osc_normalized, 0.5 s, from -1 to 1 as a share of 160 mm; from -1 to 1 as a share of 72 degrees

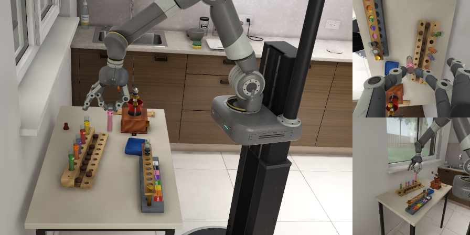R 559 -170 285, 7 -3 -100, 96 -28 8, 16, tips 0 -22 175, 30 95 176, 0 18 178, -30 95 176. Base. Camera 887 1380 1059, -33 -83 -45, -94 33 9

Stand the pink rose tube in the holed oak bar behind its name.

[-0.518, 0.494, -0.202, -0.003, 0.000, 0.030, 0.98, 0.000, 0.000, 0.000, 0.000, 0.000, 0.000, 0.000, 0.000, 0.000, 0.000, 0.000, 0.000, 0.000, 0.000, 0.000]
